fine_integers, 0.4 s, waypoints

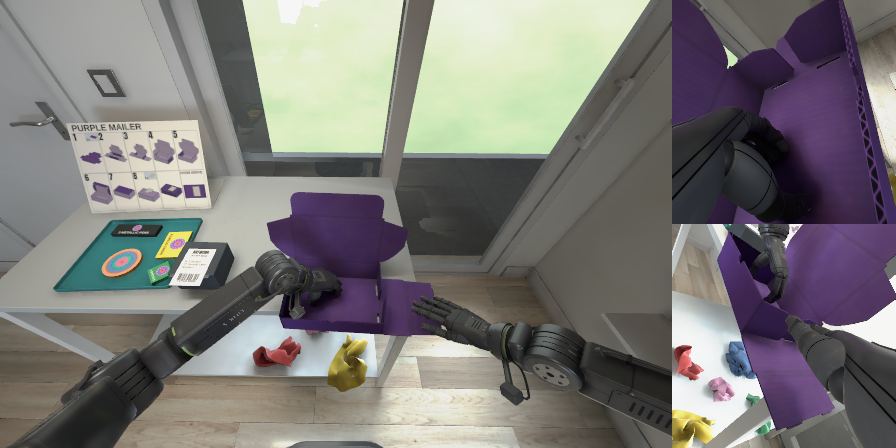R 344 -232 850, 12 18 -98, 72 66 21, 24, tips 47 87 63, 23 121 81, 4 126 89, -15 122 82, -33 103 72. L 457 27 814, 0 1 -100, -48 88 1, 44, tips 12 -12 104, 17 -69 105, 3 -68 104, -11 -71 102, -23 -72 92. Base. Head 0 45. Camera 131 -2 1416, 71 0 -71, 0 -100 0
34419,-23192,85044,12383,28297,3359,2386,4671,8693,6258,2276,12061,8140,384,12616,8917,-1520,12215,8169,-3310,10346,7159,45735,2733,81437,-7808,30406,112,4382,1221,-1212,10408,1715,-6873,10451,309,-6835,10442,-1075,-7074,10234,-2296,-7213,9173,0,0,0,-13,7852

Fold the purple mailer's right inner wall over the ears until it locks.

29445,-24842,80859,10666,26695,6883,2412,4670,8692,6257,2272,12062,8139,382,12914,8519,-1516,12249,8192,-3308,10346,7158,45599,2862,80431,-7819,30480,374,4714,1242,-996,10437,1731,-6924,10494,321,-7003,10547,-1078,-7126,10233,-2300,-7226,9195,2,-4,0,-13,7837
